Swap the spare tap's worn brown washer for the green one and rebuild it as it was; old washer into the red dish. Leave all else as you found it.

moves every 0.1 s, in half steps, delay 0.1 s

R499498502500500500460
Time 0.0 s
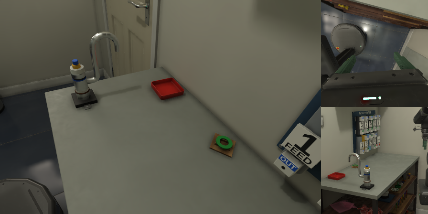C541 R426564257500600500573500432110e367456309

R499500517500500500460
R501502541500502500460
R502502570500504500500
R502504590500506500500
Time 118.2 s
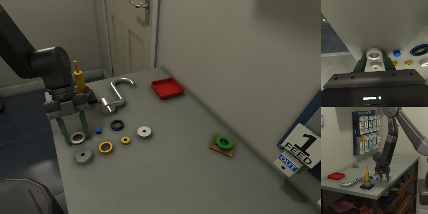C541 R445619347525587457587500550045e403482365

hold
R498498499
hold
hold
hold
R498498499500500500517
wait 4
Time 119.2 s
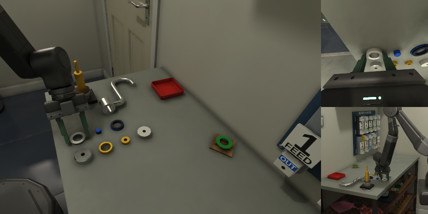C541 R445619347525587457587500550058e403482364

hold
R497490500
R497468500
R498442499
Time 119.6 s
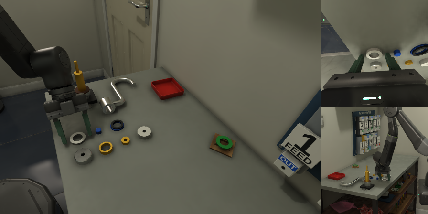C541 R445619347525587457587500550062e403482364

R498418499
R498402503
R496394509
R494396521
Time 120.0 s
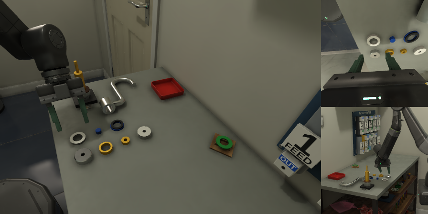C541 R445602347525587457586500550062e390470359

R492404537
R489416554
R486432572
R482450587
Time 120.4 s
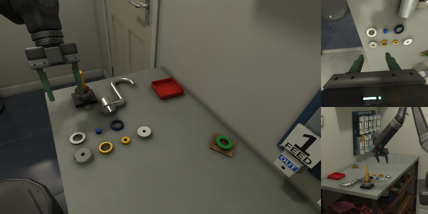C541 R443581355525587457586500550062e375461355

R480470595
R479484600
R480494603
R480504595
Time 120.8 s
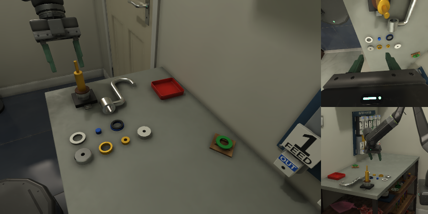C541 R439574375525587457586500550062e369461361

R484516581
R487536560
R493566532
R497588510
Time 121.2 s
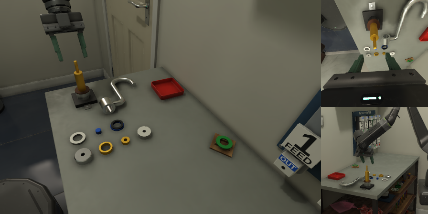C541 R435578394525587457587500550062e370467372

R500600500
R498596499
R498582499
R498562496
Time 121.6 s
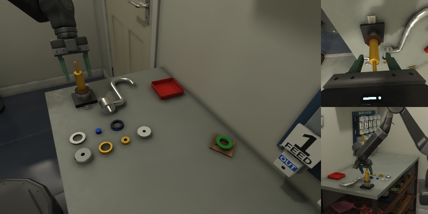C541 R435598395525587456587501550062e377476383

R498542496
R498526499
R500512500
hold
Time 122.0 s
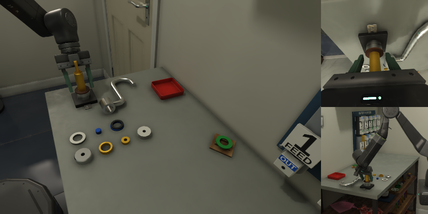C541 R435609395525587457587500550062e381482388

hold
hold
hold
R498498499500500500484
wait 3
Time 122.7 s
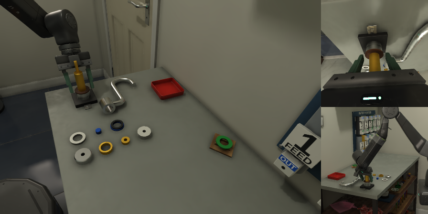C541 R435609395525587457586500550062e381482388

hold
hold
R500490497
R500466497501500498494
